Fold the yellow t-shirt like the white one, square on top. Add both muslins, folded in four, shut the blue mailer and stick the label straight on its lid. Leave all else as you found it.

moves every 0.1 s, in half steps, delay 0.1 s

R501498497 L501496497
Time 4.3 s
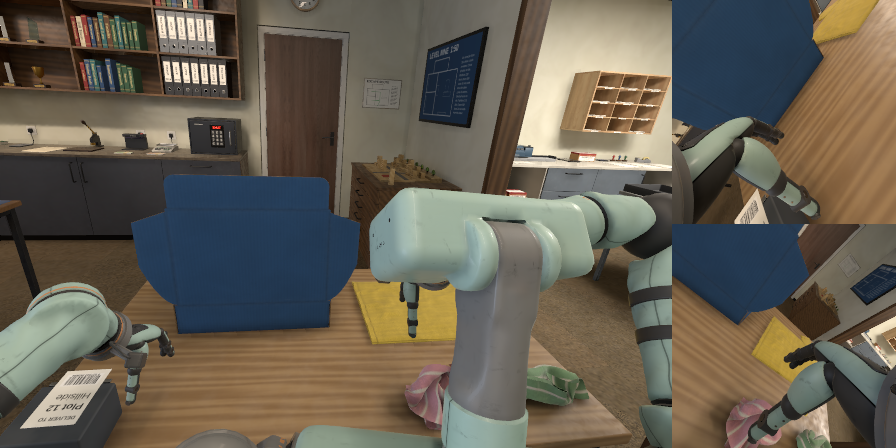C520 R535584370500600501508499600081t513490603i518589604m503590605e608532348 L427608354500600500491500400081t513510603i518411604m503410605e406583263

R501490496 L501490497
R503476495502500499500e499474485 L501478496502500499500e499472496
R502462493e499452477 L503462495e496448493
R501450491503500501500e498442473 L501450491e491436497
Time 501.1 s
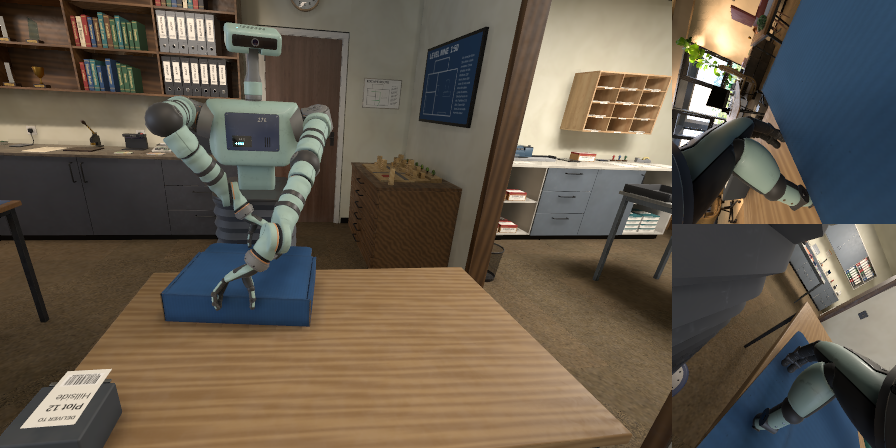C520 R440616506502599485599500511070t513498604i518580605m504580605e384514479 L440623425501595469600501506070t513502604i518419605m504419605e477543498

hold
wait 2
R503498503
hold
hold
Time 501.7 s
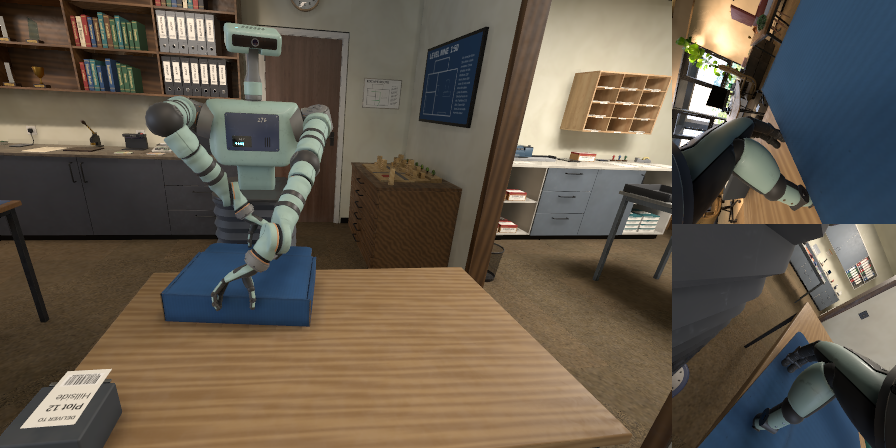C520 R440616506502599485599500511070t513498604i518580605m504580605e384514479 L440622425501595469600501506070t513502604i518419605m504419605e477543498

hold
R499504504
R498512507501500502500
R498514507i499500501
R497516505
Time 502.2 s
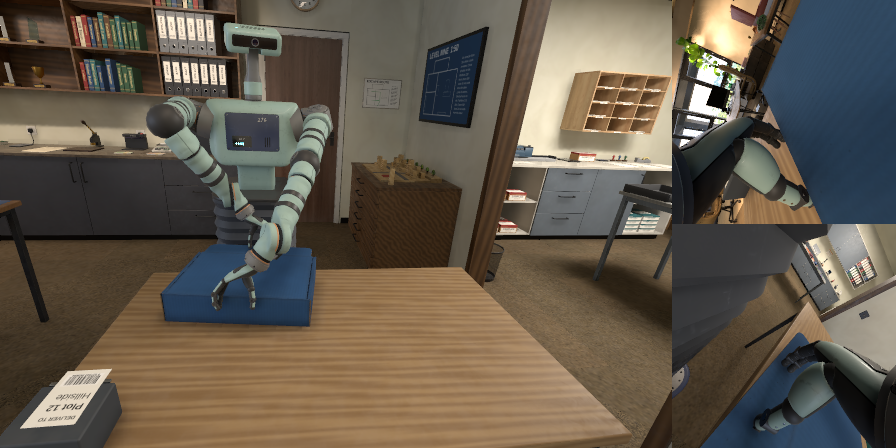C520 R440617507501599486599500511070t512498604i518580605m503581605e384515479 L440622425501595469600501506070t513502604i518419605m504419605e477543498

R499516503
R499518503
R499520503i501500500
R498520501i501500499
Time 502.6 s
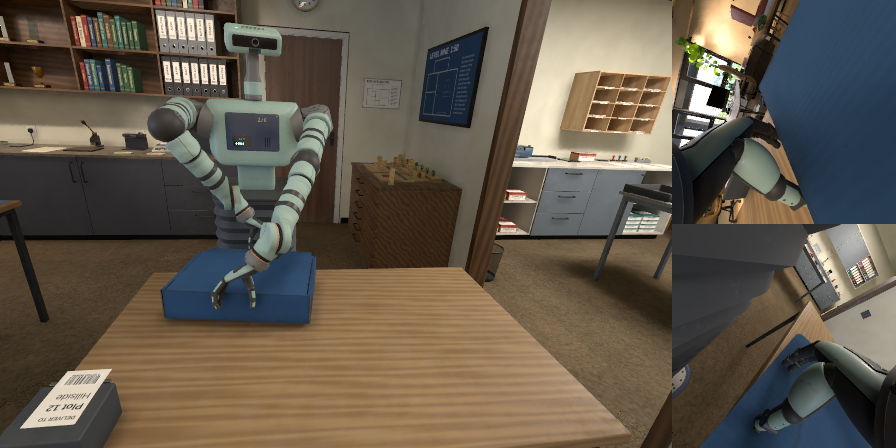C520 R440620507501599486599500511070t512498604i517580606m503581605e384518479 L440622425501595469600501506070t513502604i518419605m504419605e477543498

R497520499
R497522499m500500501
R497522499
R497520499
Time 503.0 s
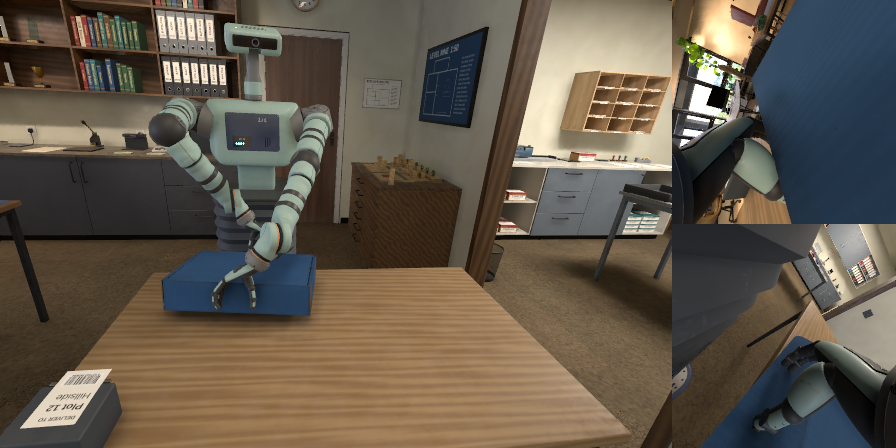C520 R440623508501599486599500511070t513498604i518580605m504581605e384521480 L440622425501595469600501506070t513502604i518419605m504419605e477544499

R497514499
hold
Rm499499501
R499506498t500501501
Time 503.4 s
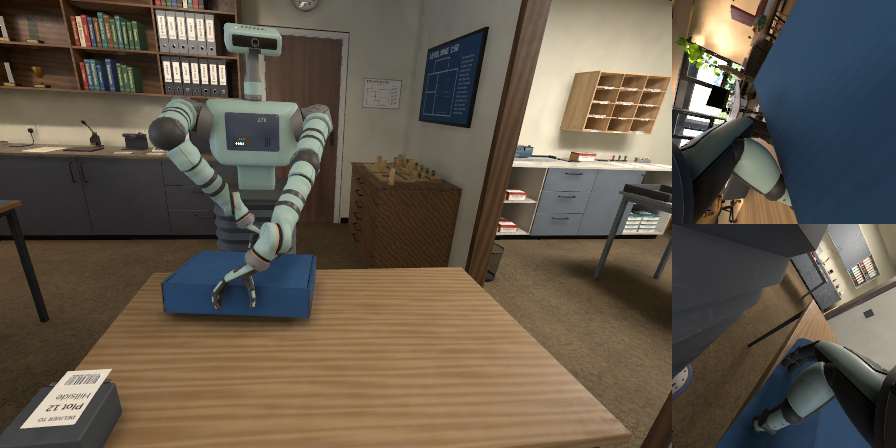C520 R440625508501599486599500511072t513497604i518580605m504582605e384523480 L440622425501595469600501506070t513502604i518419605m504419605e477544499

hold
Rt499502501
Rm499498501
Ri500499501m500499501
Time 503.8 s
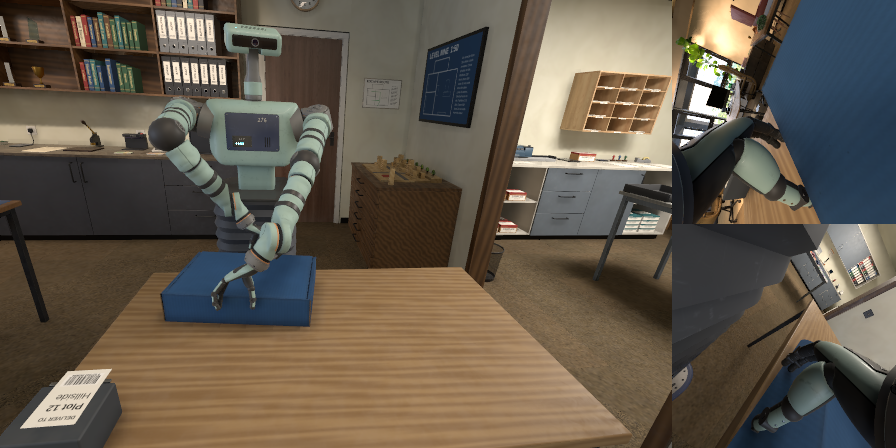C520 R440626508502599486599500511072t513497605i518580605m504582605e384524480 L440622425501595469600501506070t513502604i518419605m504419605e477544499

Rt500506501i500496501m500497500
Rt500512501i499492501m500495500
Rt500520501i499488501m500493500
Rt500520500i499489500m500493500
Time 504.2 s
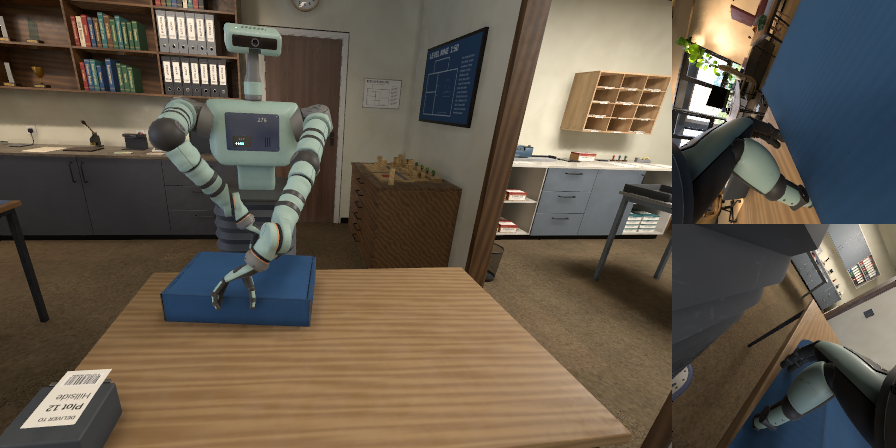C520 R440626508501599486599500511065t514500606i518575606m504581605e384524480 L440622425501595469600501506070t513502604i518419605m504419605e477544498

Rt499512500i500496500
R501504497t498488498i501511499m500504500 L500496506
R501506497t497481498m500506500 L499498511
R499506498t497479497m499507500
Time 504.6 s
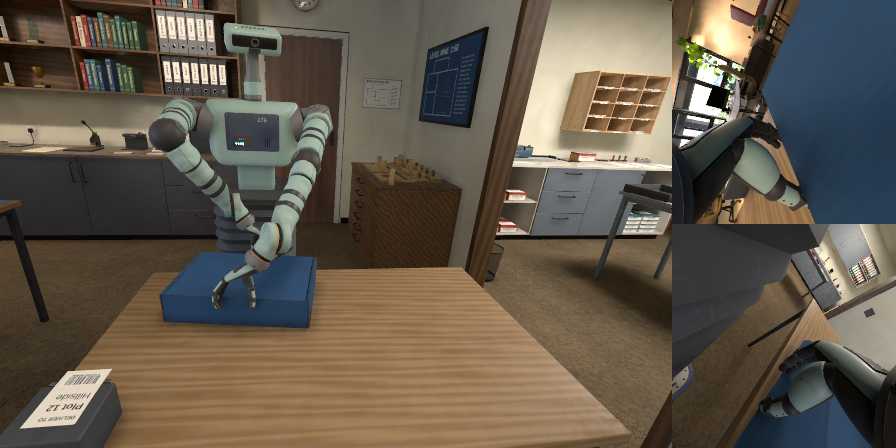C520 R440626507501599486599501511053t515510606i517574606m504576605e384524480 L440622425501595469600501506070t511502604i518419605m504419605e478543498

Rt497483497m499506500
Rt496488497m499505500 Lt503500501
R499498503 L499496504t504500501
Rt497497499
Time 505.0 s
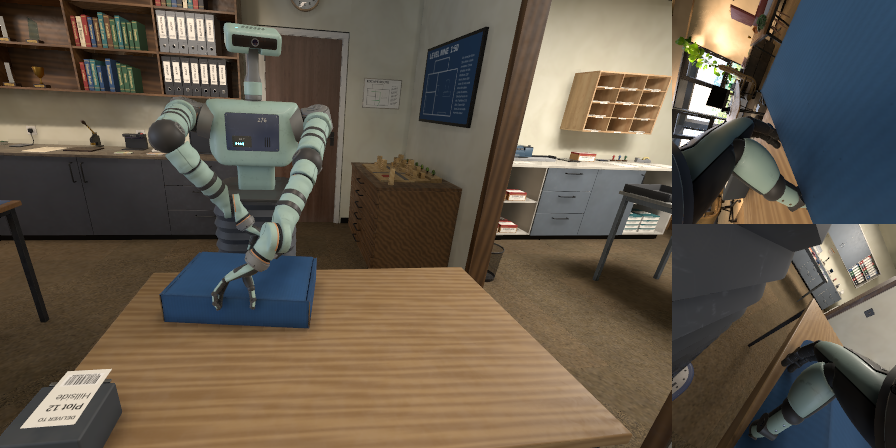C520 R440627507501599486599500511077t513491603i518580605m504581605e384525480 L440622425501595469600501506071t510502604i517419605m504419605e479542498

Rt498501500m499503501 Lt505499500
Rt499503501
Rt499505501
Rt500506501 Lt505500500
R501504497t500507501m498501500
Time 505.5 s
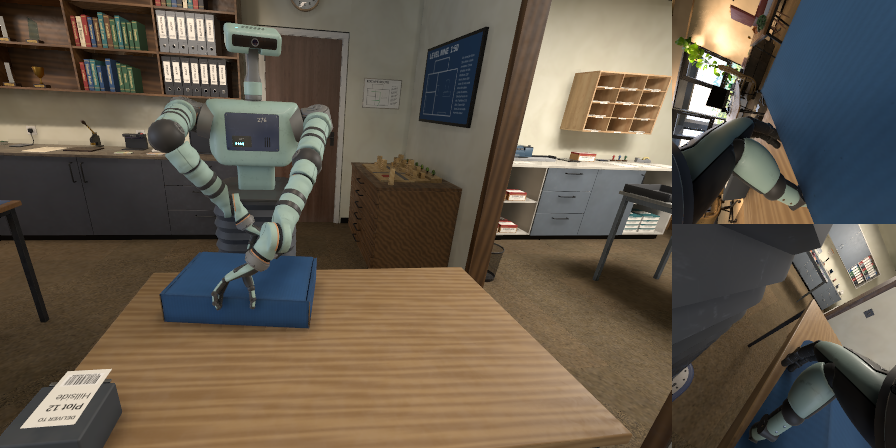C520 R440627508501599486599500511078t512491603i518580605m504582605e383525480 L440622425501595469600501506070t511502604i518419605m504419605e479542498

R503510497t500507501
R503514497t499506501 Lt505500501
R503516497t499505501
R501516497t499505501m500500501 Li501501500
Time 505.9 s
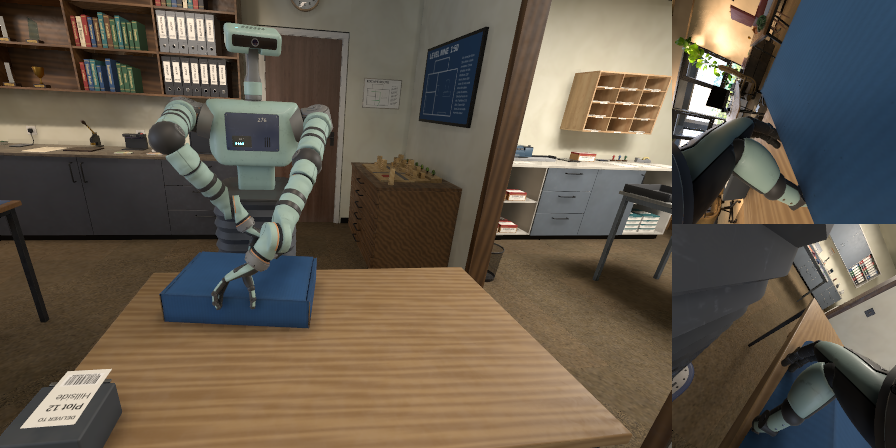C520 R440628507501599486599500511073t513496604i518580605m503582605e383526480 L441622425501595469600501506071t512502605i518419605m504419605e479542498

R501516497 Lt506499500
R501516497m500499501 Lt505500500
R501516496 Lt502496501i500503501m500502500
R499514496m499498500e485520501 Lt501491501i500506501m500503500
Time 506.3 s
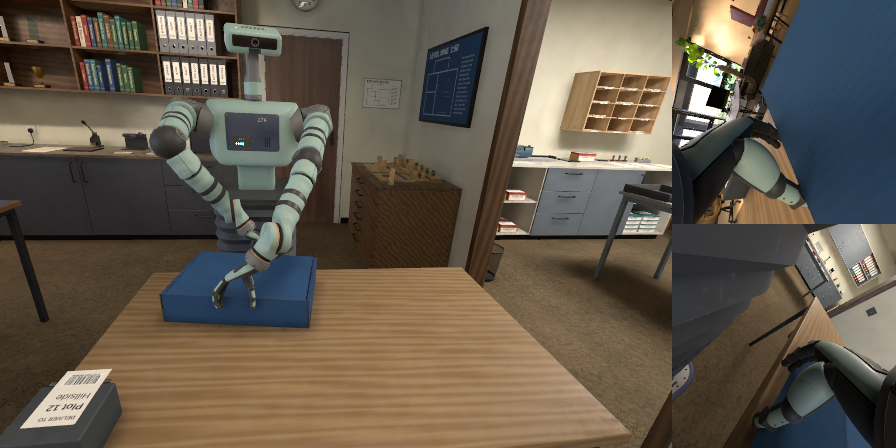C520 R440632507501599486599501511069t514500605i518580605m504583606e383529481 L441622425501595469600501506070t512502605i518420605m504419605e479542498

R499510498t497501500m499498500e484522501
R499510498t497500500m499498500 Lt502494500i500504500
R499510496t496499500m499498500 Lt502498500i500501500
R499508496t496498500 Lt501501500i500498500m500499500
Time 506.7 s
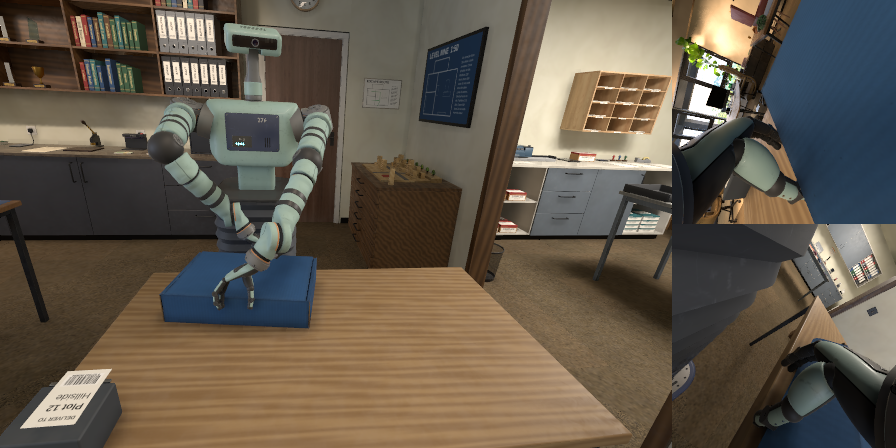C520 R440635507501599486599500511067t514501605i518580605m504582606e381533481 L441622425501595469600501506059t511495605i517425606m504422605e479541497

Rm499498500 Lt501503500
Rt497498499m499498500 Lt502503500i501497500m500498500
Lt502503500
Lt502503499
R500498494t497498499 Li500498499
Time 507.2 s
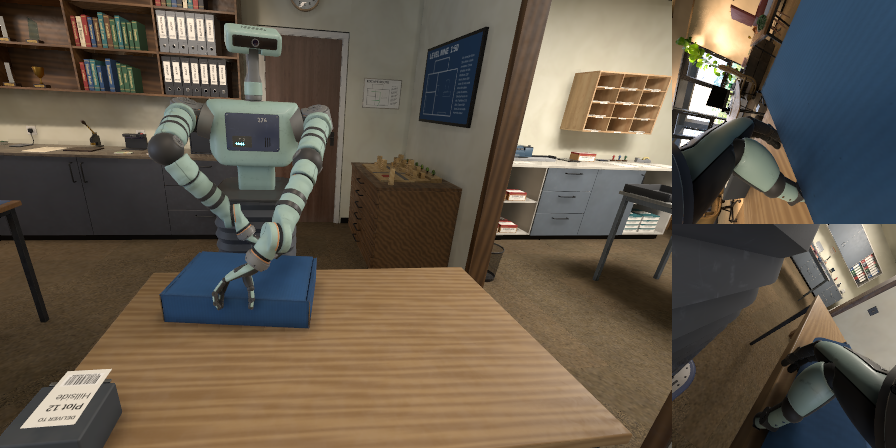C520 R440635507501599486599501511068t513499605i518580605m504580605e381534481 L441622425501595469600501506064t511497605i517422606m504420605e479542498

R500498487
R499498485497500499500 Lt502503500
R499498484t496498500
R498494482497500499500
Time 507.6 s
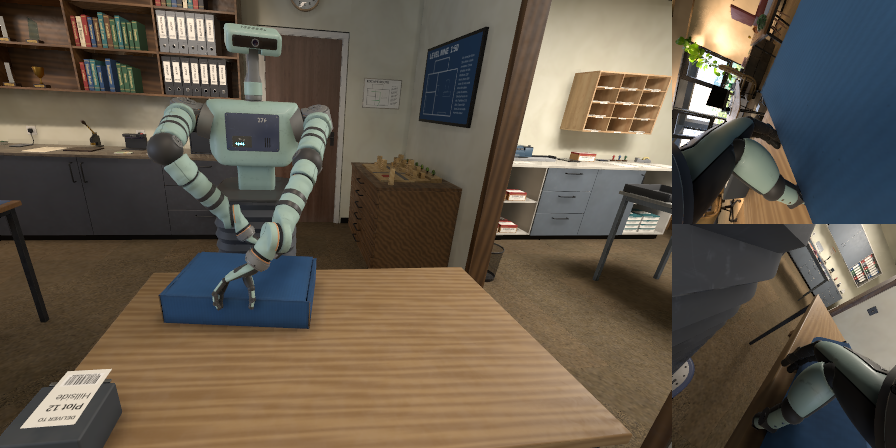C520 R440636505501599485599500511069t514499604i518580605m504579605e381534481 L441622425501595469600501507065t510499604i516422605m504420605e479542498

R500488481m498500500
R500486481497500499500t495498499m497501499
R501486483
R501482483496502499500t495499499
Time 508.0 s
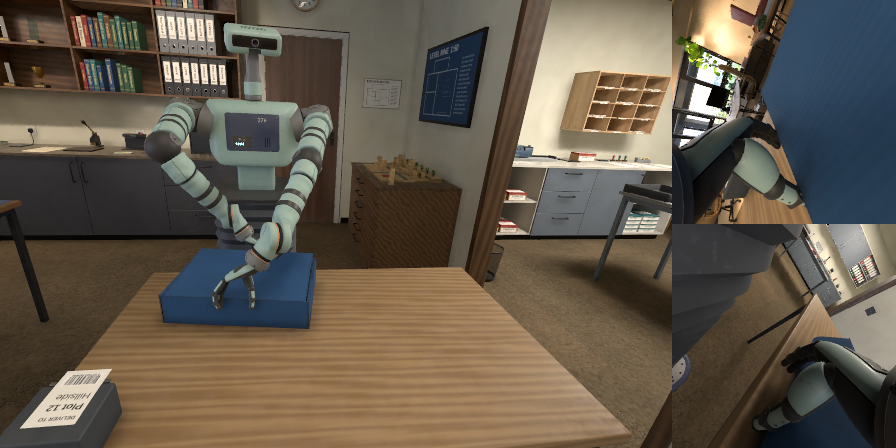C520 R440634502502599484599500511070t513498605i518580605m504579605e379533480 L441622425501595469600501507066t509499605i516422605m504420605e479542497

R499476484494502500500
R499474485495500497500m498502500
R501472485495500497500
R499472485496500499500
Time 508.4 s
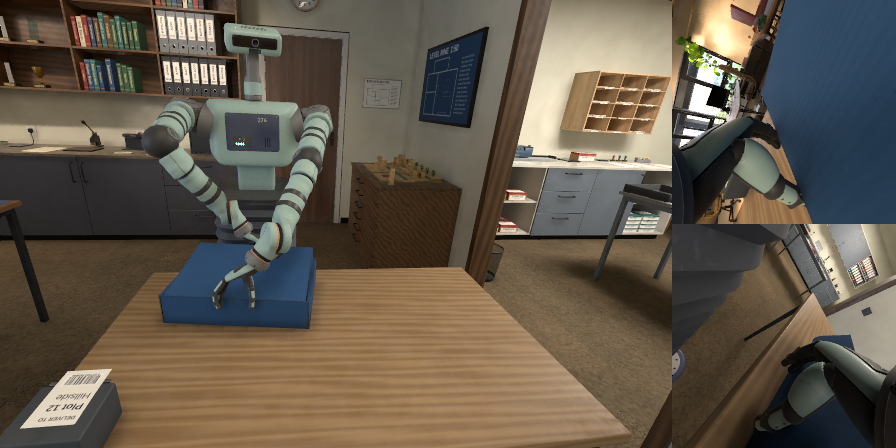C520 R440630499502598481599500510070t512498604i518580605m503580605e379529479 L441622425501595469600501507066t509499605i516422605m504420605e479541497

R500472487496500499500e503472497
R501474489496500499500
R501474491496500499500t498499500m499502501
R500480494496500499500
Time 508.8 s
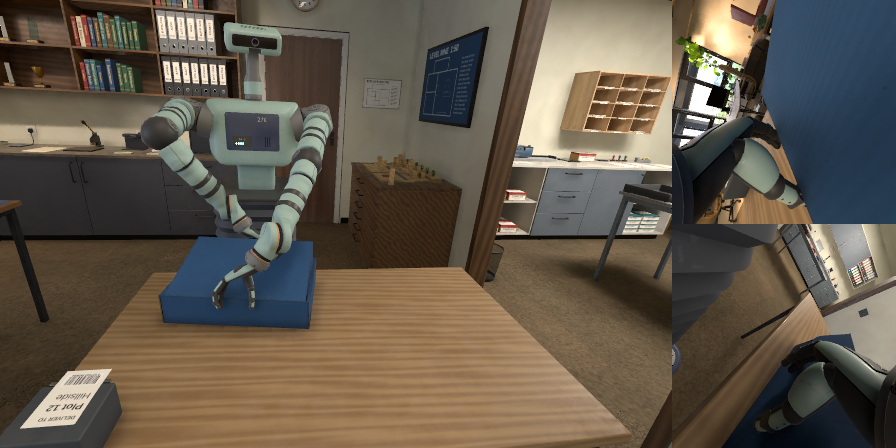C520 R440625496502597478599500511070t511498604i518580605m503580605e379523479 L441622425501595469600501507066t509499605i516421605m504420605e478542498

hold
Rt499500500m499501500
Rt499500499
hold
R501496504497500499500t499500499
R500496513m500500499
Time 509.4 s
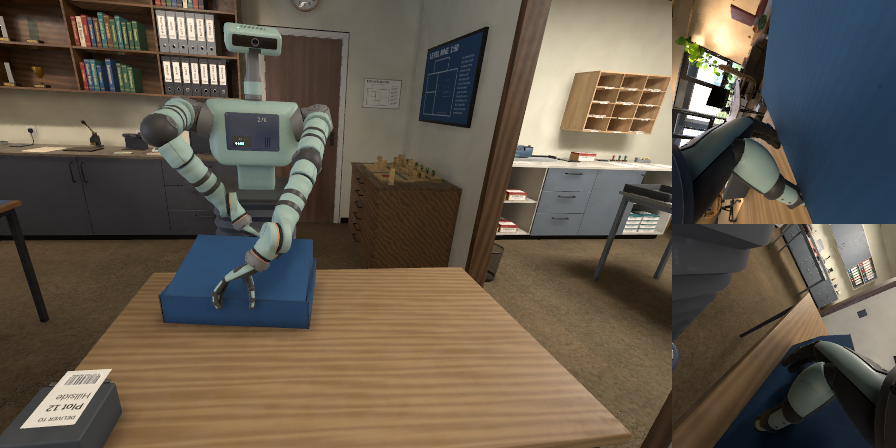C520 R440623496502597477599500511070t512499604i518580605m503581606e380521478 L441622425501595469600501507066t509499605i516421605m504420605e478542498

R500496519496500499500
R501498521496500499500t499499500
R499498522496500499500t500499500
R501498521
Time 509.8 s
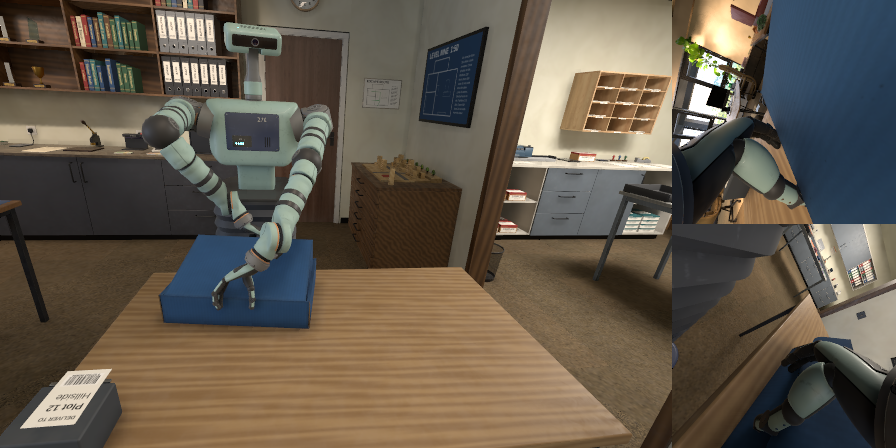C520 R440623499502597474599500510070t512498604i518580605m503581605e380522479 L441622425501595469600501507066t510500605i516421605m504420605e478542498

R501492521495500497500
R499482517493500498500m500499500e506494500
R498476513494500500500t500500501e511486501
R500478513494500500500e508486499
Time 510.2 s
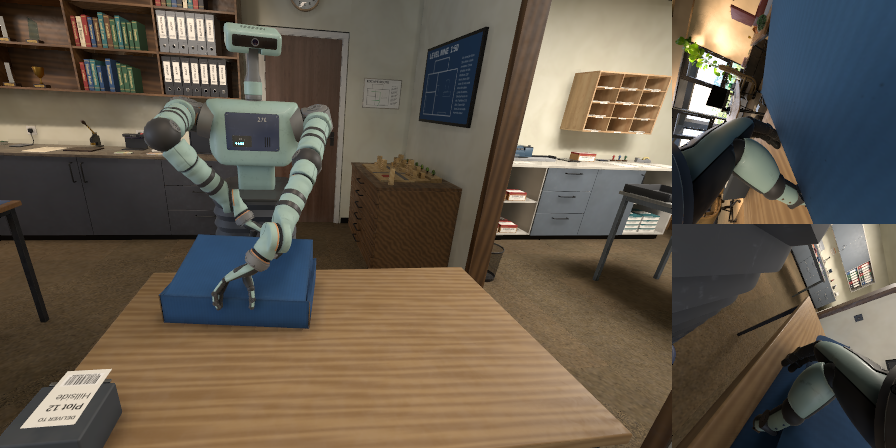C520 R440621503504595470599499510071t512498604i518580605m503581605e382523479 L440622425501595469600501506067t510500605i516421605m504420605e479542498

R501476508493500498500e506486500
R499476504493500498500e504484499
R500476500494500500500e499484498
R499476498494500500500e499484498
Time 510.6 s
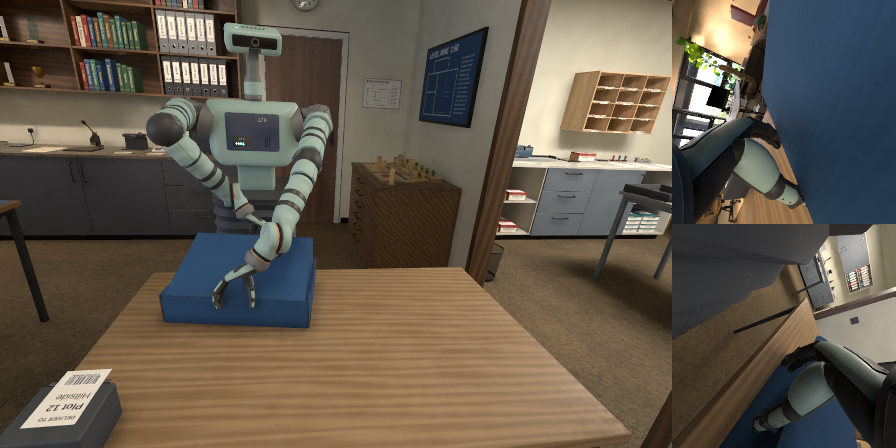C520 R440617504504594465599499511071t512497605i518580605m504581605e383520479 L441622425501595469600501506067t510500605i516421605m504420605e479541498

R499482498496500499500m499499501
hold
hold
R499494511504500501500
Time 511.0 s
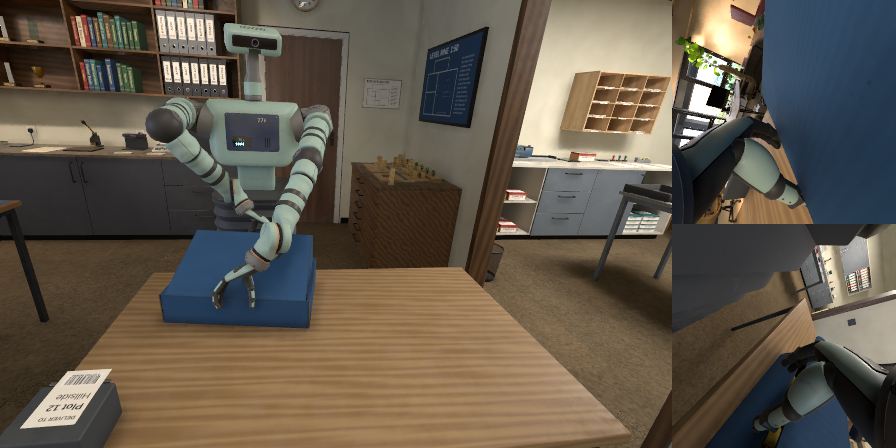C520 R440613504505593463599499511071t512498605i518580605m503581605e383518479 L441622425501595469600501506067t510500605i516421605m504420605e479541497

R500490519507500502500
R499488523509502501500
R500486525511500501500m501500500
R499488523511500501500
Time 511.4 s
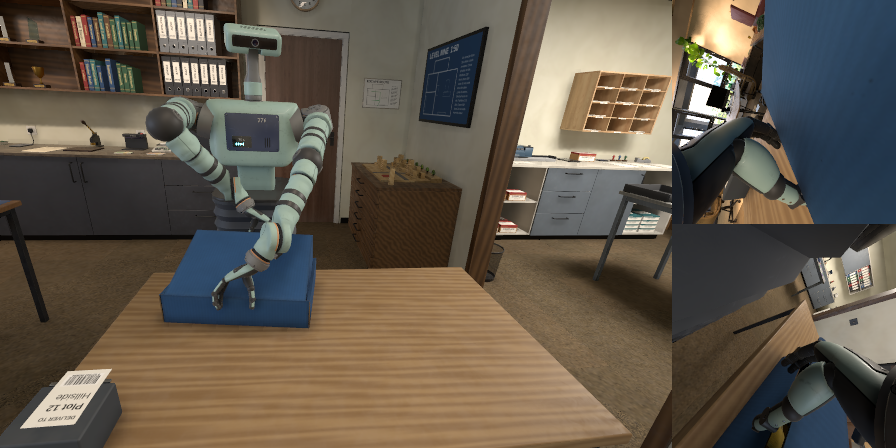C520 R440612507504594467599500510070t512498605i518580605m503580606e384517479 L440622425501595469600501506067t511500605i517421605m504420605e479541497

R501486521509500501500
R500474519511500501500e504470501
R500462513513500502500e498458501
R501458510513500502500e491454499
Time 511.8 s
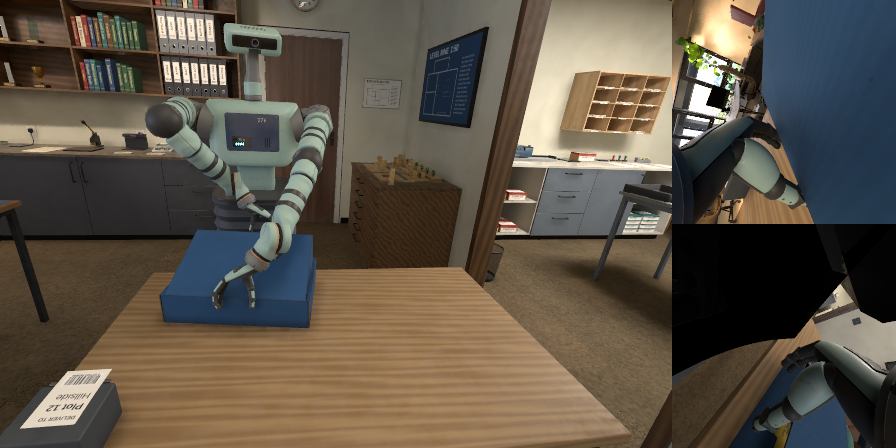C520 R440609511503597474599500510070t512498605i518580605m504580606e384513479 L440622425501595469600501506067t511500605i517421605m504420605e479542498

R501460508513500500500e492456501
R500472506e492474501
R499488504503500501500
hold
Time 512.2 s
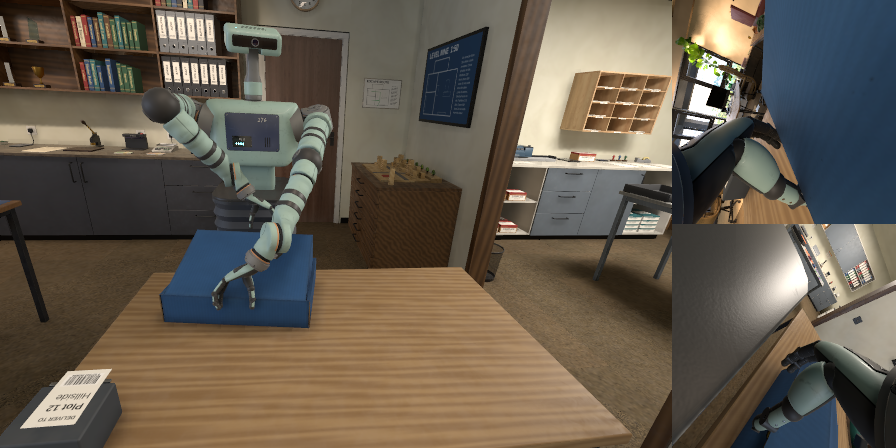C520 R440601513502598482599500510070t512498605i518580605m504580606e382505479 L440622425501595470600501506068t511500605i517421605m504420605e479542498

hold
R501496485
R500492468
R499492465
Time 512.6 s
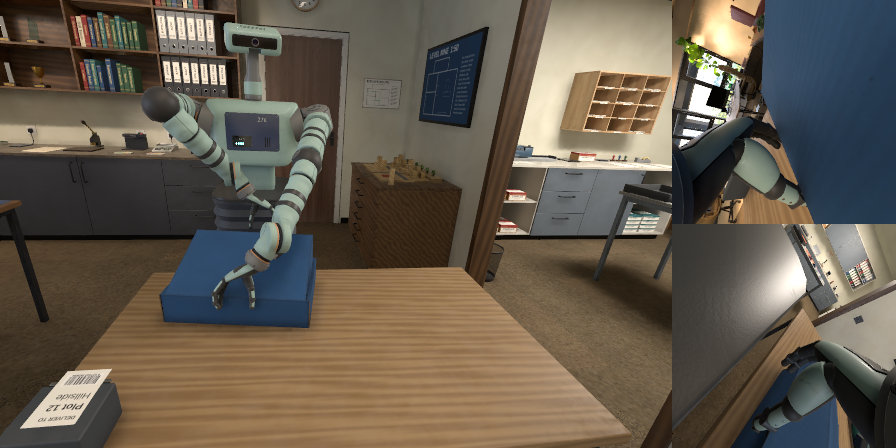C520 R440601512502598483599500510070t512498605i518580605m504580606e382504479 L440622425501595469600501506068t511500605i517421605m504420605e479542498

R499492466
R501490466
R500492468499500498500
R500510481497500499500
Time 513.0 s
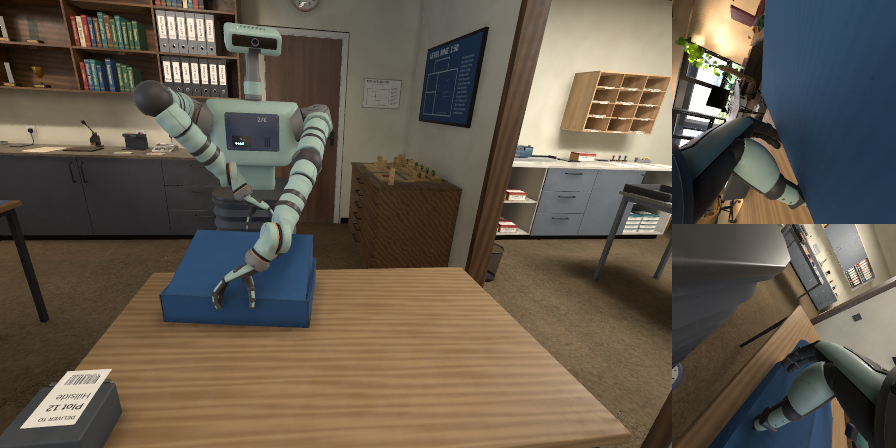C520 R440600504501599483599500510070t512498605i518580605m504580606e378501479 L440622425501595469600501506068t511501605i517420605m504420605e479542498

R500526494494500500500e505526496
R500534500491500499500e509534497
R499534503493500498500
R499528498491500499500t499501499
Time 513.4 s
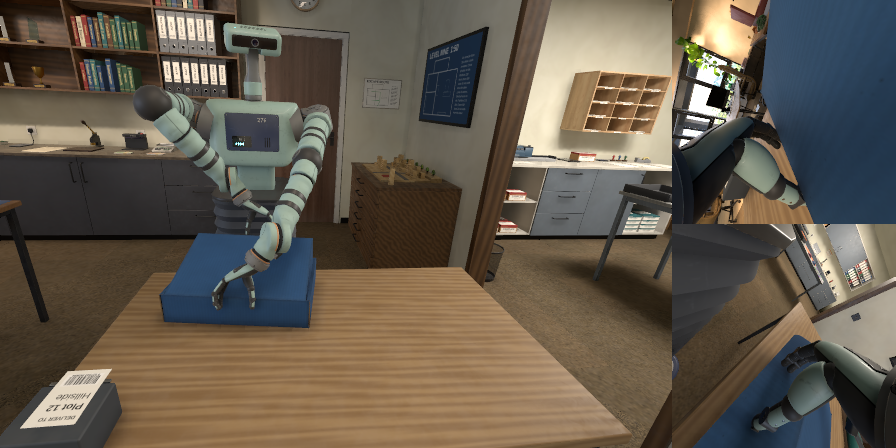C520 R440604501502598479599500510070t514497605i518580605m504580606e378505478 L440622425501595469600501506068t511500605i517420605m504420605e479542498

R500524494489500499500
R500522494487500500500t498501499
R500520494487500500500
R499512492489500499500t497500500m499500499
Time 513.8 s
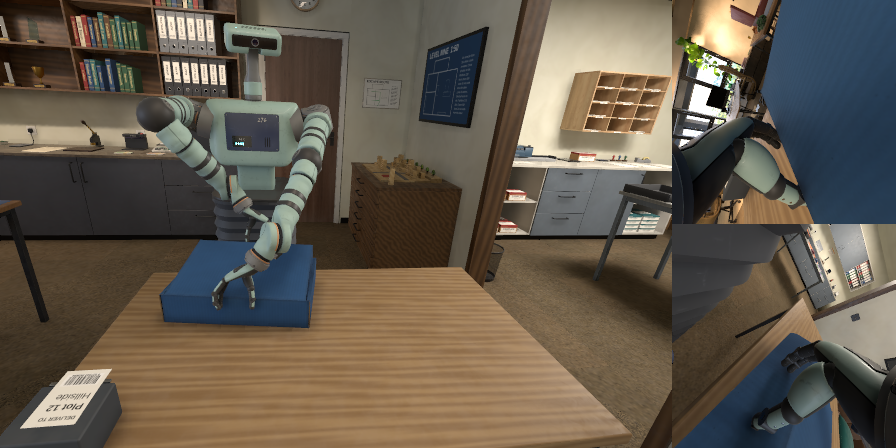C520 R440610499503596472599500510070t514498604i518580605m504580606e379512478 L440622425501595469600501506068t511501605i517420605m504420605e479542498

R498502488491500499500
R499498485491500499500
R499496485491498499500t497500500
R500492487491498499500t496501500
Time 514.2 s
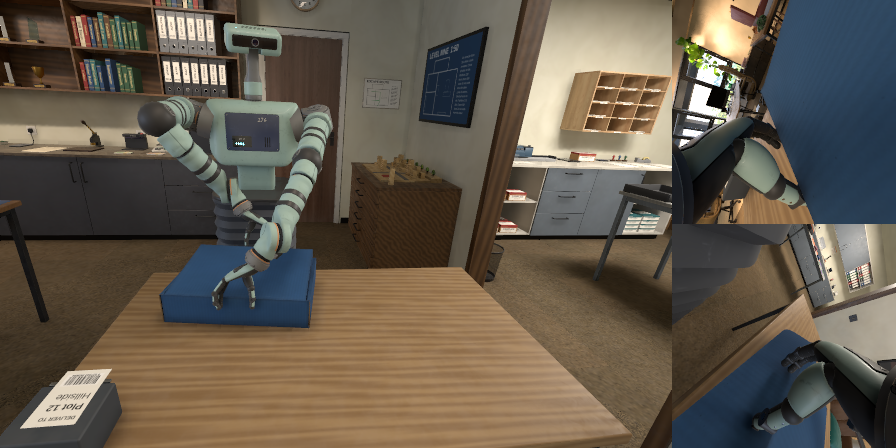C520 R440612497503594465599500510070t514498604i518580605m503580605e379514478 L440622425501595469600501506068t511500605i517420605m504420605e479542498

R500490487491500499500
R500488487491500499500
R501488489493498498500
R501492489495498497500t494500500
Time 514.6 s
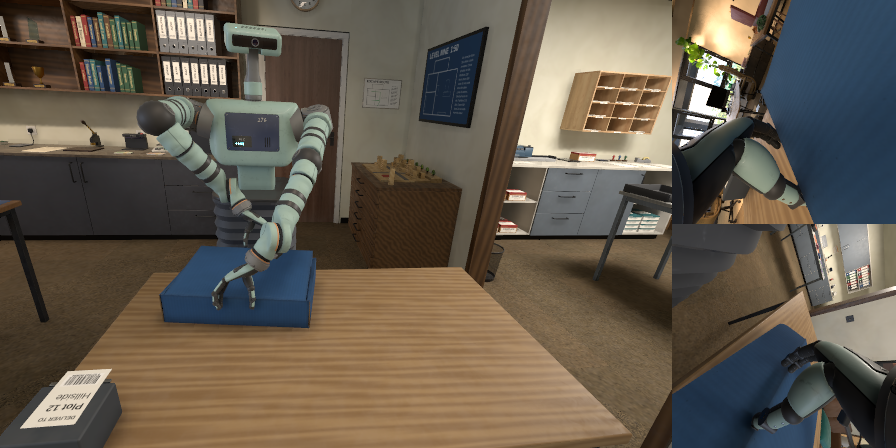C520 R440610494504591460600500510070t515498604i518580605m503580605e379513478 L440622425501595469600501506068t511500605i517420605m504420605e479542498

R501496489t492501500
R501500489496498499500t490501500
R501500489t488502500e504496501
R499500492t486502500
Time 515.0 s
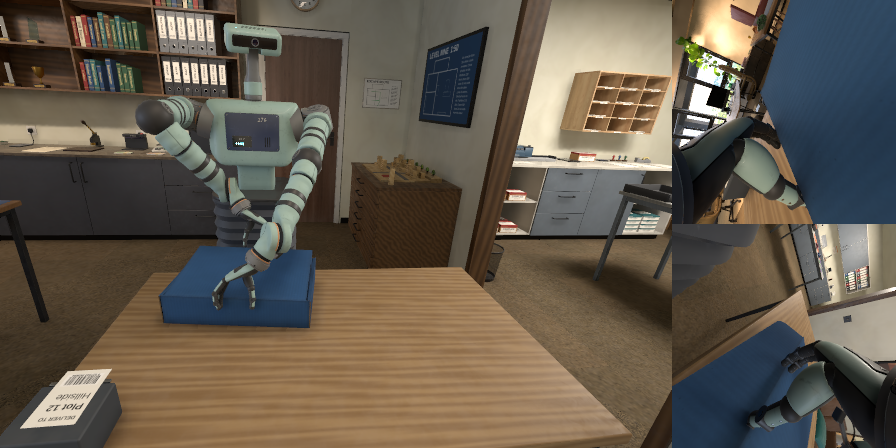C520 R440610492505590457600500510071t519497604i518580605m503580605e378513478 L441622425501595469600501507068t510500604i515421605m504420605e479542498

Rt485503500
Rt483503499
Rt482503499
R501498496t481503498
R501488504501498496500t480504498
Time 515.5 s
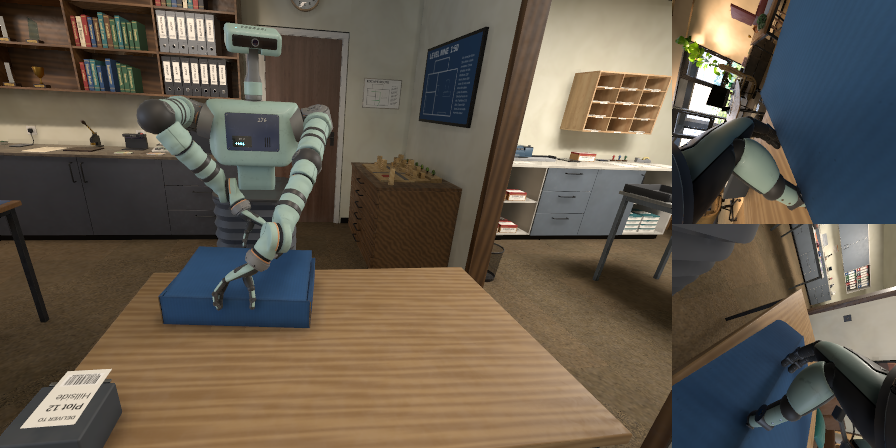C520 R440610491504590457600500509071t519497605i518580605m503580605e379512478 L441622425501595469600501507067t509501604i515421605m504420605e479542498

R500478513504498492500t479504498
R499476517505498490500t482505498
R499476523505500490500t501501500
R499474523506500492500t511498502
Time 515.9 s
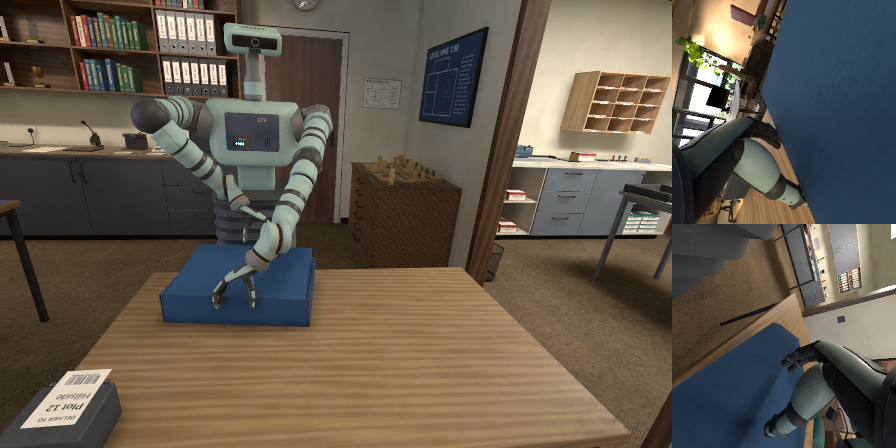C520 R440606494509591460599494509067t499500603i518580605m503580605e376512477 L440623425501595470600501507068t512501605i517420605m504420605e479542498

R499474523508500491500t513497502
R497476524508502487500t509498501
R497480522510502484500e463512497
R497480522511502482500e462518500
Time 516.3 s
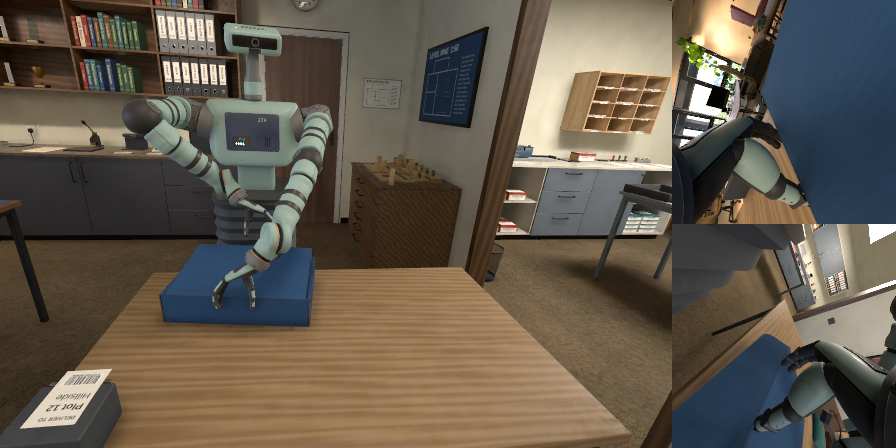C520 R440601499516592465599485507070t512498605i518580605m503580605e370513477 L440622425501595469600501506068t512501605i517420605m504420605e479542498

R497482522511502482500
R497482522511502482500 Lt500501500i501499500m500499500
R499482522511502482500
R499492517511502482500
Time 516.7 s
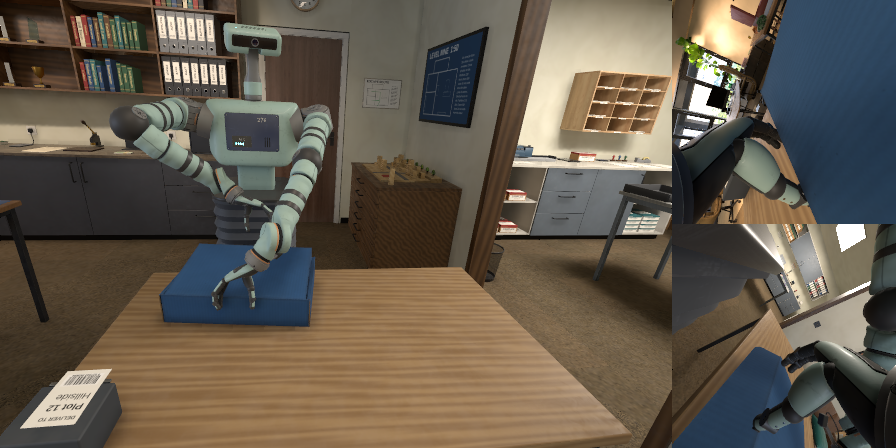C520 R440597504528592472596472504070t512498605i518580605m503580605e361517477 L440622425501595469600501506069t512501605i518420605m504420605e479542498

R497500511509500482500
R497504509506500481500
R497504509506502481500e464538512
R497504509506502481500e467538515
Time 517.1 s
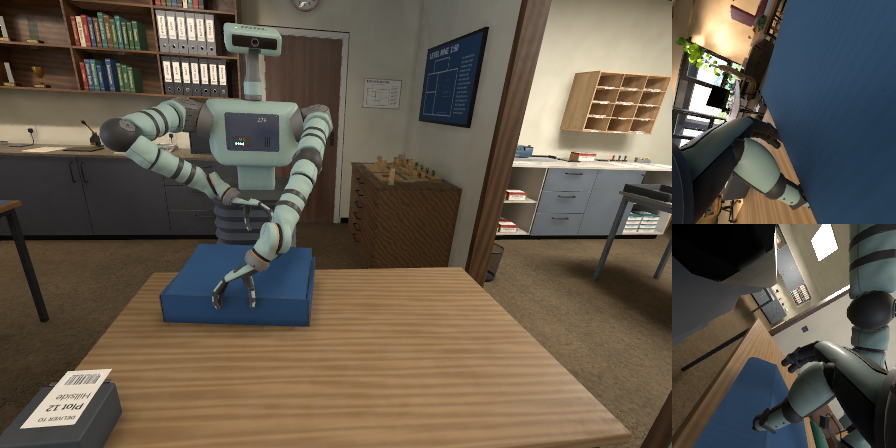C520 R440598506541589478591458501070t512498605i518580605m503580605e352526479 L440622425501595469600501506070t512502605i518420605m504420605e479542498

R499504509505502484500
R500502506503500491500
hold
hold
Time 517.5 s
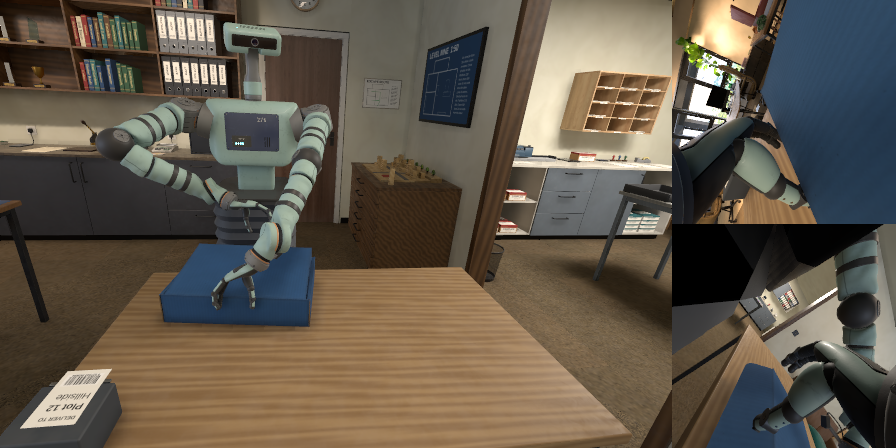C520 R439598507549585481587450499070t512498605i518580605m503580605e346532482 L440622425501595469600501506070t512502605i518420605m504420605e479542498

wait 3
R503496503
hold
Li499500500
hold
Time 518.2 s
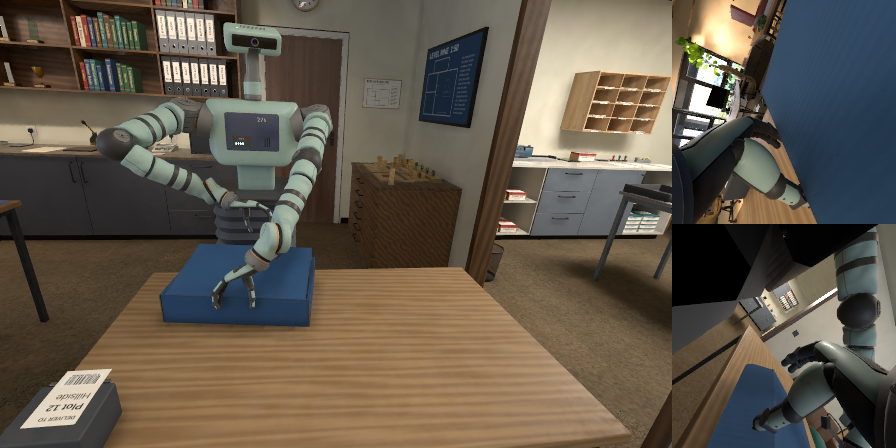C520 R440598507549585481587450499070t512498605i518580605m503580605e346533482 L440622425501595469600501506070t512502605i518419605m504420605e479542498

hold
R506530504502498499500
R509564510504494499500e510550511 Li501500500
R510578511504492499500e515556514
R509574510502492499500
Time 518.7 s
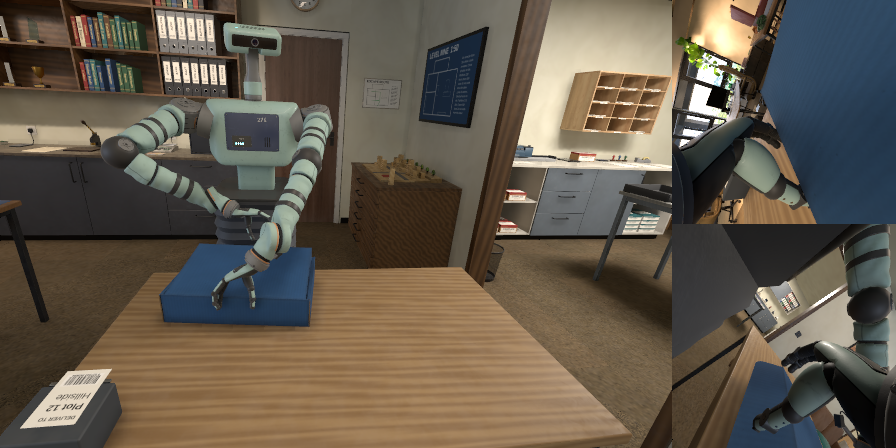C520 R441608508550585484586449500070t512498605i518580605m503580605e347538483 L440623425501595469600501506070t512502605i517420605m504420605e479542498

R506554506501494502500
R503532501
R499524498
R499522498
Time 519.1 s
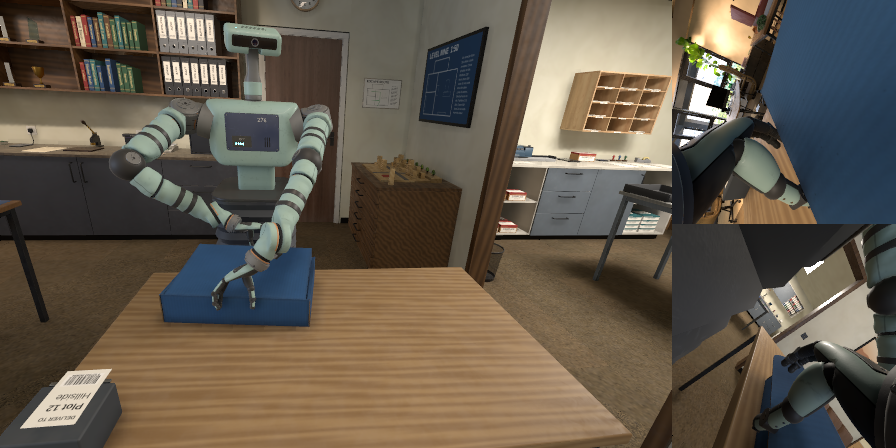C520 R442619509550585486586450503070t512498605i518580605m503580605e349547486 L440622425501595469600501506070t512502605i518420605m504420605e479542498

R501512489
R501504478497502499500e501496497
R501502472
R502500474
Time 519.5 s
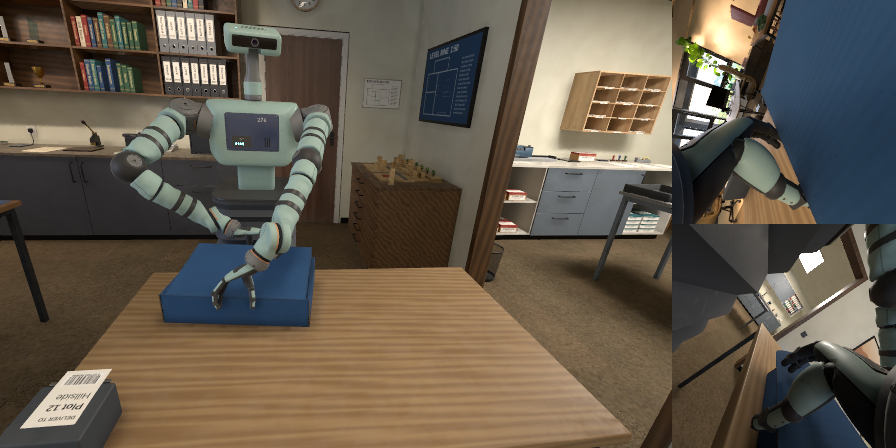C520 R442622506550585485586449503070t514498605i518580605m503580605e349549487 L440622425501595469600501506070t512502605i518420605m504420605e479542498

R501492477498500501500 Lt501500500
R500486481496502501500t497501500
R500482481t496501500m500500501 Li500500501
R500482481
